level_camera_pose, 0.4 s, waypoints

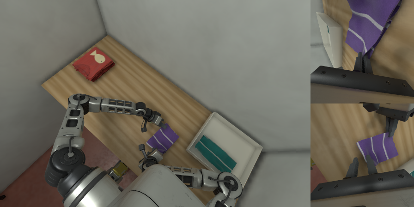R 40 794 15, 8 91 40, 74 -32 59, 25. L 118 845 163, 68 66 -31, -53 74 42, 3. Base. Camera 1653, 7 94 35, 100 -8 0
R510698254508591540574468559025 L529711291568566469447574542003 B500500500

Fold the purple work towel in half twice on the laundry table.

L529711291568566469447574542014
